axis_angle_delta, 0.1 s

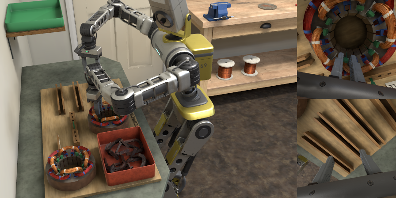R 401 -223 173, 0 0 -100, 84 -54 0, 60. L 405 30 87, 0 0 -100, 54 84 0, 16. Base. Camera 509 1409 1028, -20 -81 -54, -97 25 -1

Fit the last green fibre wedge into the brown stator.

right position: 0.0 0.0 0.0
left position: 0.0 0.0 1.8
base: 0.0 0.0 0.0
